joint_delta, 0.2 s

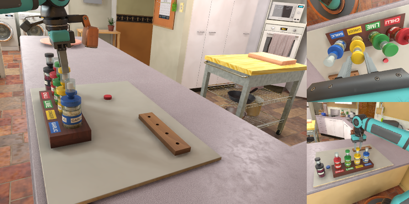R joints -33 -20 102 -3 93 28, 399 204 216, 10 1 -99, -7 100 0, 35. Camera 345 -563 432, 42 82 -40, 90 -42 9

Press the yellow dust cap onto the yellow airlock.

R514516498525535489465
